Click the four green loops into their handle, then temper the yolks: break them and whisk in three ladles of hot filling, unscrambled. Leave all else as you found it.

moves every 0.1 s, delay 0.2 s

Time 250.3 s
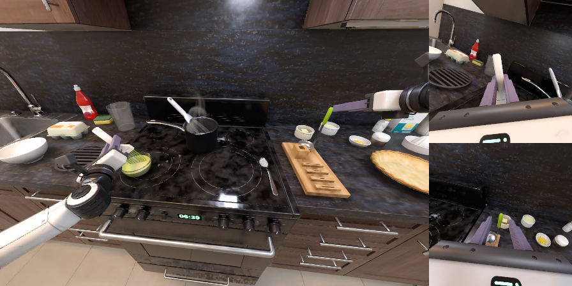C534 R618548376495547588600500506050e637536247 L408574357465501594578445529019e378576241 E494535

L491506528506500483500
L504505494504500487500
L514496461498500504500
L501492490496500512500
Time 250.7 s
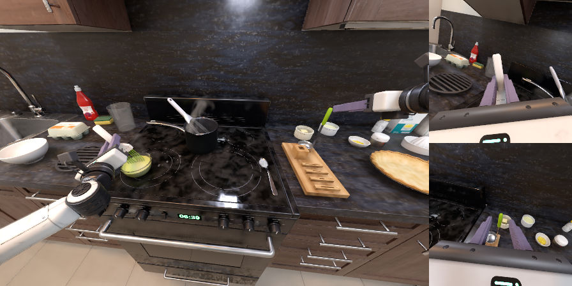C534 R618549376495547588600500506050e637536246 L406572363465500594581450530019e379575244 E494535

L486496534497500510500
L495507521503500492500
L510513483508500479500
L509501476500500500500
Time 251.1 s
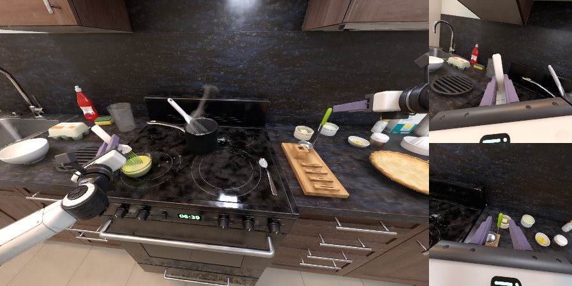C534 R618548376495547588600500506050e637536247 L406571362465501594586460532019e378574244 E494535

L499488493491500524500
L492495518497500508500
L491506528507500483500
L503504495505500487500
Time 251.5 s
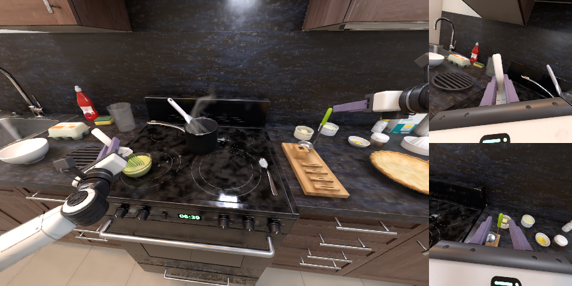C534 R618548376495547588600500506050e637536247 L408571357465501594586461532019e377574242 E494535

L513496461498501504500e489492484
L502492490495500512500e493489499
L486496534497500510500
L495508521503500492500
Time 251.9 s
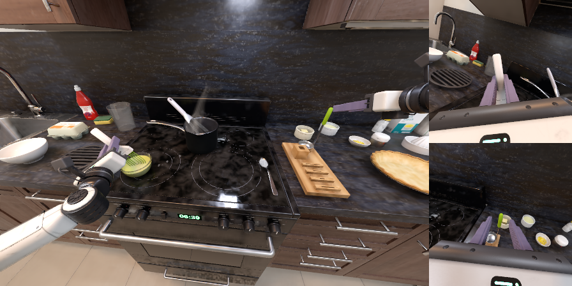C534 R618548377495547588600500506050e637536247 L409571354466501594583454531019e377573242 E494535

L509515485508500477500
L505504488504500490500
L494493511497500509500
L493494515496500511500
